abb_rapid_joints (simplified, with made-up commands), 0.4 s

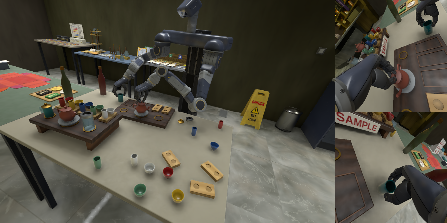R joints 94 64 -111 122 22 -73 70, 390 -343 59, 0 0 -100, 87 -50 0, 39, tips 15 19 124, 24 74 125, 6 73 125, -10 40 66, -21 39 59. L joints 8 38 -51 105 27 -87 10, 441 -50 131, 2 -2 -100, -71 71 -3, 3, tips 15 -35 124, 23 -54 126, 6 -53 125, -10 -43 56, -22 -42 50. Torso joints 574. Base. Camera 1042 604 560, -70 -51 -49, -62 78 9
T_ROB_R: MoveAbsJ [94.0,63.7,-111.3,122.2,22.2,-72.7,70.0], v10, fine, tool0;
T_ROB_R: g_MoveTo 39.1;
T_ROB_R: Set_thumb [14.9,19.4,124.2];
T_ROB_R: Set_index [24.0,73.7,125.3];
T_ROB_R: Set_middle [6.1,73.4,125.1];
T_ROB_R: Set_ring [-10.2,40.1,65.7];
T_ROB_R: Set_little [-21.2,39.3,59.4];
T_ROB_L: MoveAbsJ [8.4,37.7,-50.6,104.9,27.2,-87.5,10.4], v10, fine, tool0;
T_ROB_L: g_MoveTo 3.3;
T_ROB_L: Set_thumb [15.1,-35.0,123.9];
T_ROB_L: Set_index [23.4,-53.7,125.7];
T_ROB_L: Set_middle [6.0,-52.8,125.0];
T_ROB_L: Set_ring [-9.7,-43.3,55.6];
T_ROB_L: Set_little [-22.0,-41.9,50.4];
Set_torso [573.7];
Set_base [0.0,0.0,0.0];

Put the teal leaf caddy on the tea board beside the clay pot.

T_ROB_R: MoveAbsJ [93.8,63.7,-111.2,122.1,22.2,-72.7,70.0], v10, fine, tool0;
T_ROB_R: g_MoveTo 19.8;
T_ROB_R: Set_thumb [16.1,34.1,121.8];
T_ROB_R: Set_index [22.7,66.7,124.1];
T_ROB_R: Set_middle [6.1,66.4,123.8];
T_ROB_R: Set_ring [-10.1,40.1,60.9];
T_ROB_R: Set_little [-20.4,39.3,55.2];
T_ROB_L: MoveAbsJ [8.8,36.7,-51.1,104.7,26.5,-86.6,10.0], v20, fine, tool0;
T_ROB_L: g_MoveTo 0.0;
T_ROB_L: Set_thumb [14.7,-43.8,121.1];
T_ROB_L: Set_index [22.9,-48.5,123.3];
T_ROB_L: Set_middle [5.9,-49.2,123.4];
T_ROB_L: Set_ring [-9.8,-43.5,55.5];
T_ROB_L: Set_little [-21.4,-41.1,50.9];
Set_base [-0.3,0.1,0.0];
